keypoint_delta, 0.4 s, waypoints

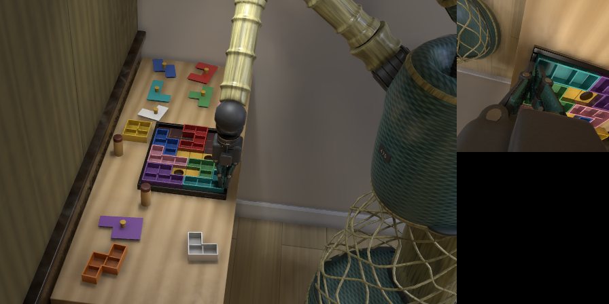R 79 1252 1331, 0 100 0, -100 0 10, 2. Camera 1291, 5 65 76, 100 -7 0

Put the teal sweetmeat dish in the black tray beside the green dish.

R500500500512501499487501502
